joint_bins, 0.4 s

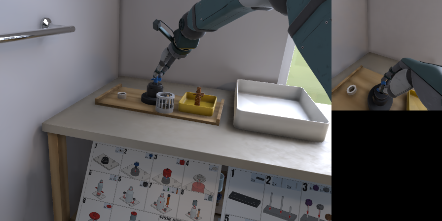R joints 30 43 69 22 46, 739 -350 107, 47 23 -85, 43 -90 -1, 7, tips 15 33 124, 21 56 126, 5 55 125. Torso joints 470. Base. Camera 137 364 334, 57 -74 -36, -77 -64 8

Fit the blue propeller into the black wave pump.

128 130 129 125 128 0 128 128 128 128 128 128 128 128 128 128 128 128 128
